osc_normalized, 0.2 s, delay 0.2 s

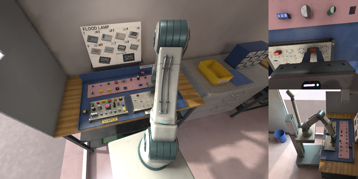R 451 -183 851, -1 0 -100, -8 -100 0, 19. Base. Head -18 51. Camera -4 127 1529, 60 -19 -78, -31 -95 0

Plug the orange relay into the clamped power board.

[0.000, 0.000, 0.000, 0.000, 0.000, 0.000, 0.39, 0.000, 0.000, 0.000, 0.000, 0.000]
